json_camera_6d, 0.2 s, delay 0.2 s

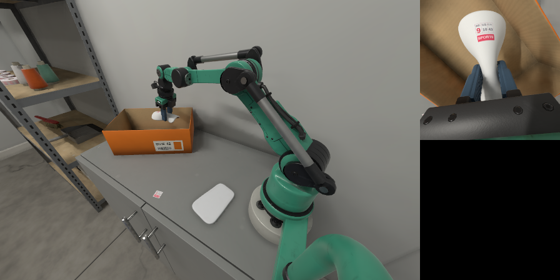R -176 -98 611, -16 69 70, 49 -57 67, 21. Camera 402, 0 -81 -59
{"arm": {"position": [-0.176, -0.098, 0.611], "rotation": [-0.859, -0.450, 0.245, 0.486, -0.566, 0.666], "gripper": 0.021}}

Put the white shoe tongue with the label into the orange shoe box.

{"arm": {"position": [-0.178, -0.041, 0.656], "rotation": [-0.871, -0.385, 0.304, 0.481, -0.549, 0.683], "gripper": 0.021}}
